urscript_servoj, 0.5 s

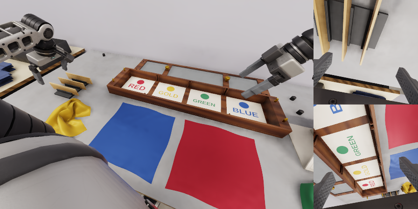R joints 97 14 -91 54 122 -80 -64, 550 -4 175, -11 49 -87, -97 -22 0, 110. L joints 101 105 -97 88 62 -93 86, 236 704 116, -11 40 -91, -96 -27 0, 110. Torso joints 326. Base. Head 35 46. Camera 106 46 421, 57 40 -72, 57 -82 0
servoj([1.6875, 0.2460, -1.5943, 0.9481, 2.1250, -1.4015, -1.1147]) # right
rq_move(0) # right
servoj([1.7660, 1.8382, -1.6875, 1.5298, 1.0839, -1.6194, 1.5095]) # left
rq_move(0) # left
set_torso([0.326])
set_base([0.000, 0.000, 0.0000])
set_head([0.6094, 0.8038])

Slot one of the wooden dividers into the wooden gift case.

servoj([1.6878, 0.2465, -1.5943, 0.9485, 2.1240, -1.4012, -1.1151]) # right
servoj([1.7319, 1.8280, -1.7521, 1.5065, 1.0920, -1.5302, 1.5412]) # left
rq_move(96) # left
set_base([0.000, 0.000, 0.0003])
set_head([0.6076, 0.8037])
